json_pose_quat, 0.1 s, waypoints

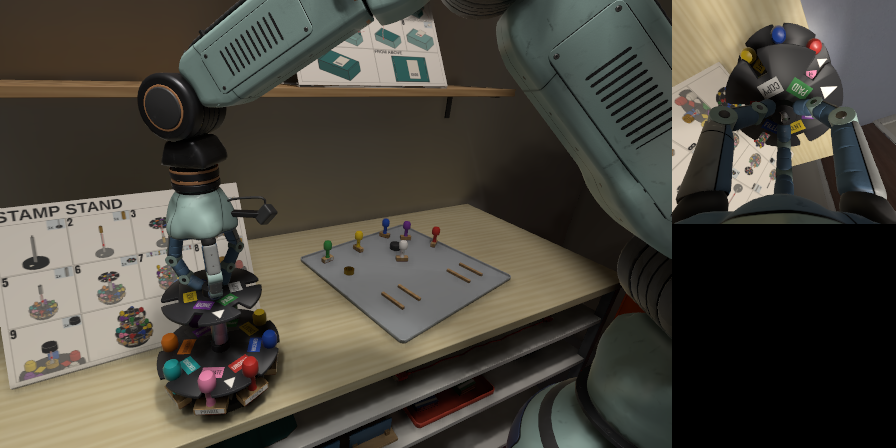R 458 314 201, -1 0 -100, -30 95 0, 24, tips 0 -19 146, 17 10 146, -17 10 145. Base. Camera 21 451 493, 69 -60 -41, -65 -76 3
{"arm": {"position": [0.458, 0.314, 0.201], "rotation": [0.003, 0.153, -0.988, 0.001], "gripper": 0.024, "thumb": [0.000, -0.019, 0.146], "index": [0.017, 0.010, 0.146], "middle": [-0.017, 0.010, 0.145]}, "base": [0.000, 0.000, 0.000]}

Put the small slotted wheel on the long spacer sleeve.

{"arm": {"position": [0.458, 0.314, 0.195], "gripper": 0.009, "thumb": [0.000, -0.005, 0.139], "index": [-0.002, -0.001, 0.135], "middle": [0.001, 0.000, 0.135]}}
